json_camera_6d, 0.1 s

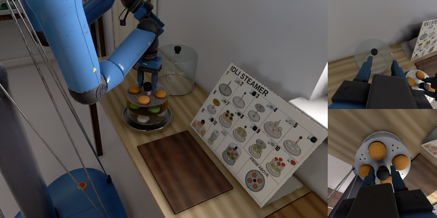R -64 -92 1038, -5 78 63, 95 23 -21, 43. L -16 -342 1130, 73 55 41, -3 62 -78, 52. Base. Camera 744, 5 -78 -63
{"right": {"position": [-0.064, -0.092, 1.038], "rotation": [0.313, -0.583, 0.750, 0.948, 0.234, -0.213], "gripper": 0.043}, "left": {"position": [-0.016, -0.342, 1.130], "rotation": [0.686, -0.555, -0.471, -0.033, 0.623, -0.782], "gripper": 0.052}, "base": [0.000, 0.000, 0.000]}

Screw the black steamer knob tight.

{"right": {"position": [-0.064, -0.093, 1.037], "rotation": [-0.156, -0.625, 0.765, 0.986, -0.058, 0.154], "gripper": 0.043}, "left": {"position": [-0.016, -0.342, 1.130], "rotation": [0.686, -0.555, -0.471, -0.033, 0.623, -0.782], "gripper": 0.052}, "base": [0.000, 0.000, 0.000]}
